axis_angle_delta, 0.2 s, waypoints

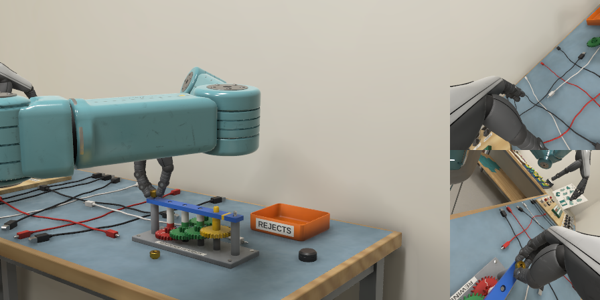R 534 -46 97, 1 0 -100, -17 99 0, 7, tips 15 35 124, 24 58 126, 6 57 125. L 460 292 206, 0 0 -100, -100 0 0, 96, tips 15 12 123, 21 -106 124, 4 -106 125. Base. Camera -269 -860 375, 77 61 -17, 62 -78 -1

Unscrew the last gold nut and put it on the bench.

right position: 0.0 0.0 0.0; rotation: -0.01 -0.01 1.00 29.0; gripper: 0.0; thumb: 0.2 1.7 -0.6; index: -0.2 -1.1 -0.4; middle: 0.0 -0.9 -0.4
left position: 0.0 0.0 0.0
base: 0.0 0.0 0.0
